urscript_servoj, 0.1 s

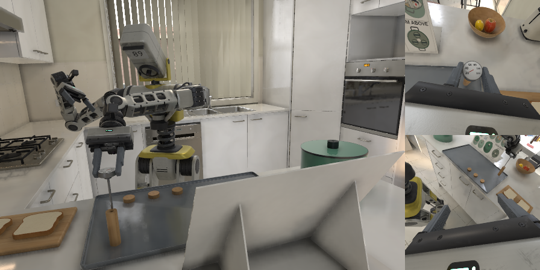R joints -9 62 59 135 -50 92 -47, 260 -256 308, 33 76 -56, 91 -11 40, 110. L joints 96 13 -97 53 -128 66 70, 729 158 203, 72 26 -64, 34 -94 0, 42. Torso joints 462. Base. Camera 1267 540 430, -94 -24 -23, -24 97 -4
servoj([-0.1526, 1.0814, 1.0320, 2.3523, -0.8709, 1.5995, -0.8210]) # right
rq_move(0) # right
servoj([1.6687, 0.2285, -1.6960, 0.9193, -2.2362, 1.1477, 1.2207]) # left
rq_move(157) # left
set_torso([0.462])
set_base([0.000, 0.000, 0.0000])

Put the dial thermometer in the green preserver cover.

servoj([-0.1518, 1.0848, 1.0312, 2.3549, -0.8707, 1.5960, -0.8177]) # right
servoj([1.7276, 0.3785, -1.6806, 1.1295, -2.2231, 1.2090, 1.2259]) # left
rq_move(181) # left
set_base([0.000, 0.000, 0.0001])
